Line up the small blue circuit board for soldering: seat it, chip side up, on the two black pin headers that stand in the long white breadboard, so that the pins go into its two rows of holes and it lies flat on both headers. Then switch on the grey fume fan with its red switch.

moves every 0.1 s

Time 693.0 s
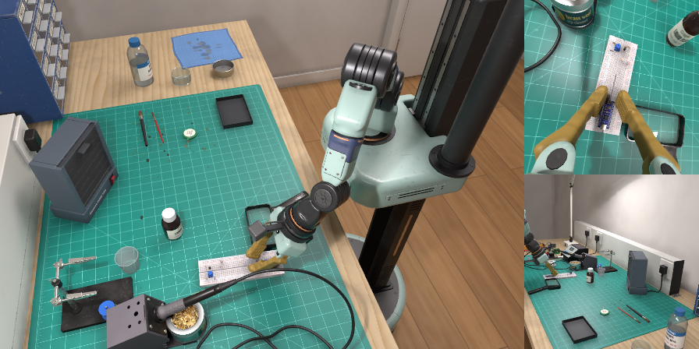C548 R493686354444583493483497598015e538595384

hold
R500493500
R498485502499502500485
R492479515494511498500
R484478529488522495500
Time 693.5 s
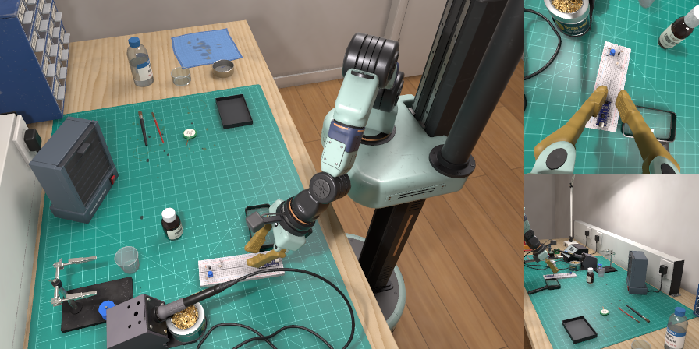C548 R493682355444583494486498599015e539591388

R477484541486530492500
R474491546487535490500
R472497546485538489500
R469500544482540490500
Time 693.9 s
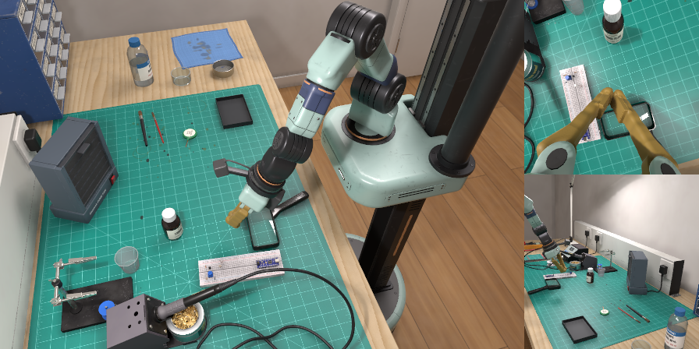C548 R482676374456590499538519591000e533587400

R464500541480541493500
R460500538479540496500
R456500533478538499500
R452500528479536502500
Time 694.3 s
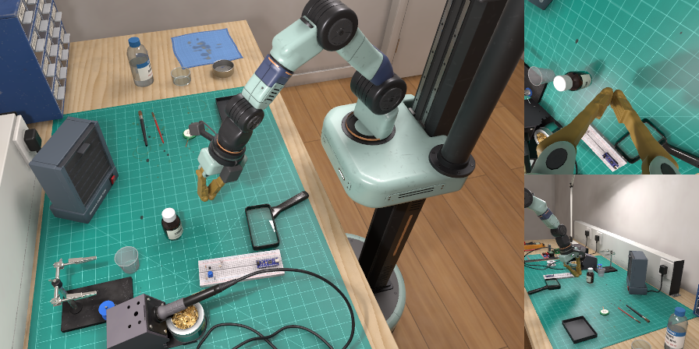C548 R465676390461592494580537546000e524589409

R449501524481533505500
R448503521483530507500
R449509519484527510500
R454515517486524512500
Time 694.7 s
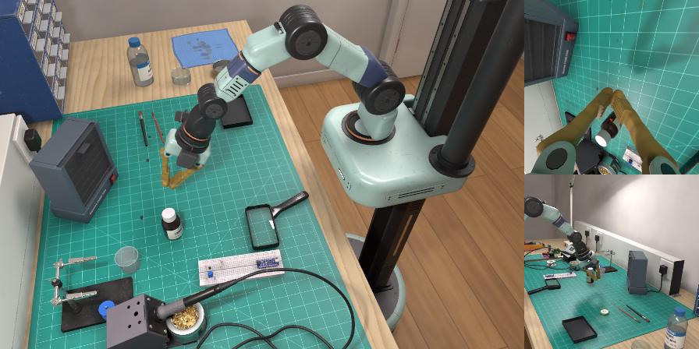C548 R444678399450586489587550497000e514597413

R465519512487520512500
R476518508488517512500
R485515506489514512500
R491511504491510510500
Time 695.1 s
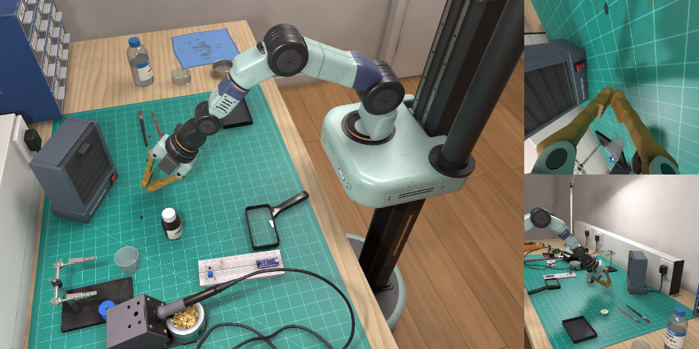C548 R433685403434574490573560466000e508606415

R496508501494505507500
R498505500497502504500
R499503500499500502500
hold
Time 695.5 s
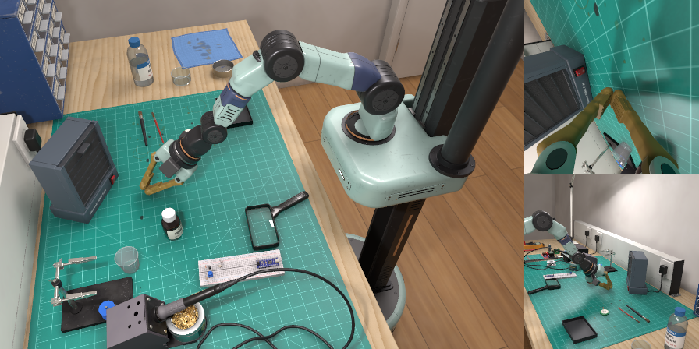C548 R431687403428569489567563459000e507608415

hold
hold
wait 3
R474499505499502509500
R448498511498504517500
